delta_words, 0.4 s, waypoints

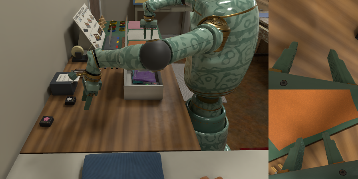R 98 535 1429, 0 100 1, 98 0 -22, 35. L -214 560 710, -31 94 -12, -34 0 94, 57. Base. Camera 648, 0 57 82, 100 0 0

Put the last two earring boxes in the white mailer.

L left 34 up 3 away 25 tipaway 0 B500500500
